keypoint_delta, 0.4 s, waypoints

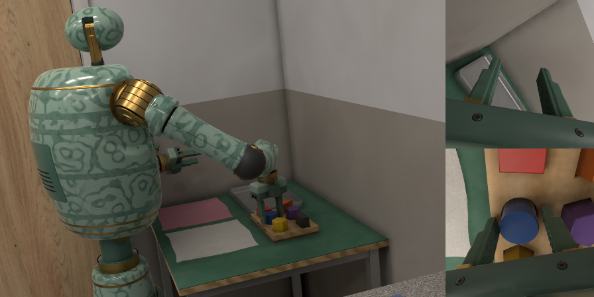R 80 612 1639, 0 100 1, 87 -1 50, 53. L -160 468 1980, 89 5 44, 34 -71 -61, 46. Base. Camera 656, -3 22 97, 99 12 0

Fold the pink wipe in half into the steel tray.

R500481500500500500500500500 L500498500500512501497513498 B500500500
